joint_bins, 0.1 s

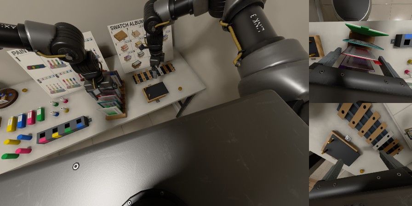R joints 103 16 -120 90 -68 14 -78, 552 -178 929, -4 -6 -100, 87 -49 0, 110. L joints 106 17 -118 113 -64 13 -4, 439 137 945, -13 2 -99, 14 99 0, 110. Torso joints 755. Base. Head -18 65. Camera 108 -19 1428, 41 -13 -90, -30 -95 0

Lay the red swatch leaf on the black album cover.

128 128 128 128 128 128 128 255 128 128 128 128 128 128 128 241 128 128 128 128 128 128
